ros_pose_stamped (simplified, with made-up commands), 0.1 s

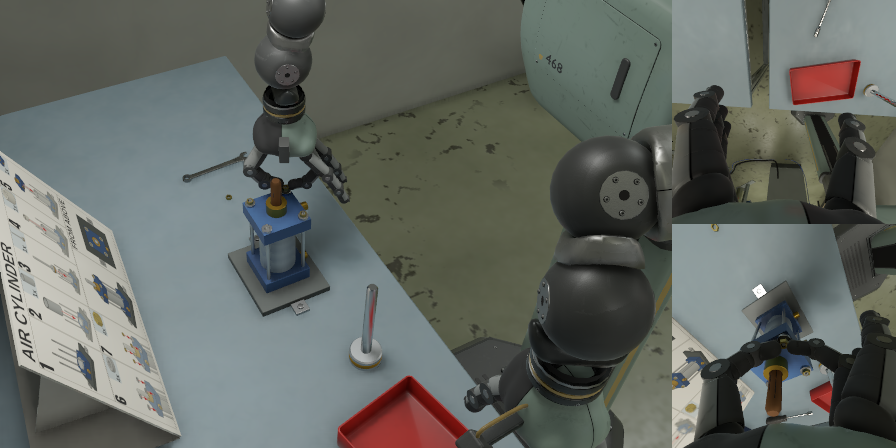R 489 -195 157, 0 1 -100, -90 45 0, 5, tips 0 -12 129, 23 87 140, 0 11 130, -23 89 139. L 536 401 341, 0 0 -100, 0 -100 0, 126, tips 0 76 145, 23 -74 147, 0 -74 147, -23 -74 147. Base. Camera 866 606 996, -35 -60 -72, -88 47 4
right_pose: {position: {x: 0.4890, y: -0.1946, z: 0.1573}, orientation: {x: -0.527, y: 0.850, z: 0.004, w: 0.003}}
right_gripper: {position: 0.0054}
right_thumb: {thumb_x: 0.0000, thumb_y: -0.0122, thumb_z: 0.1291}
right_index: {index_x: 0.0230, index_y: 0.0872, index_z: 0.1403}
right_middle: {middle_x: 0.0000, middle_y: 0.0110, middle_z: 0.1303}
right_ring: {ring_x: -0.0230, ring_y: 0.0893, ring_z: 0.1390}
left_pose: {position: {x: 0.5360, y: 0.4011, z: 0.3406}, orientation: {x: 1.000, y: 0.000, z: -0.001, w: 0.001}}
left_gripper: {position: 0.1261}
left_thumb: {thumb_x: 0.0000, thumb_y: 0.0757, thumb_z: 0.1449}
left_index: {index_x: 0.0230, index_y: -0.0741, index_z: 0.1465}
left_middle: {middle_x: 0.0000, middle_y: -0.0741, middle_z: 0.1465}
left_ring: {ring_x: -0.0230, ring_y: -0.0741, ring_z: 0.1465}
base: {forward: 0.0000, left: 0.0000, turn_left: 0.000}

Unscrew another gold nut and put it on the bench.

right_pose: {position: {x: 0.4889, y: -0.1948, z: 0.1566}, orientation: {x: -0.695, y: 0.719, z: 0.004, w: 0.001}}
right_gripper: {position: 0.0000}
right_thumb: {thumb_x: 0.0000, thumb_y: -0.0047, thumb_z: 0.1246}
right_index: {index_x: 0.0230, index_y: 0.0822, index_z: 0.1433}
right_middle: {middle_x: 0.0000, middle_y: -0.0005, middle_z: 0.1243}
right_ring: {ring_x: -0.0230, ring_y: 0.0822, ring_z: 0.1431}
left_pose: {position: {x: 0.5365, y: 0.4010, z: 0.3405}, orientation: {x: 1.000, y: 0.000, z: -0.001, w: 0.001}}
base: {forward: 0.0000, left: 0.0001, turn_left: 0.000}
